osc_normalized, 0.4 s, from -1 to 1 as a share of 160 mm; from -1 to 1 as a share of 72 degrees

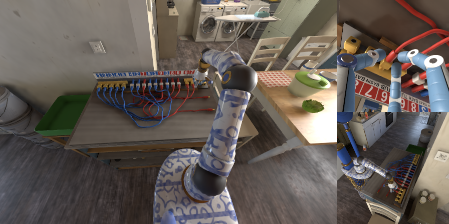R 667 -114 107, 25 -3 -97, -2 100 -4, 19, tips 0 -22 145, 14 10 143, -7 11 142. Base. Head -4 53. Camera 14 146 650, 60 -4 -80, -7 -100 0

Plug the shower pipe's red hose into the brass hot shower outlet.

[-0.125, -0.099, 0.034, 0.030, -0.009, -0.381, 0.51, 0.000, -0.002, 0.006, 0.021, 0.009, 0.009, -0.038, 0.001, 0.008, 0.000, 0.000, 0.000, 0.000, 0.000]
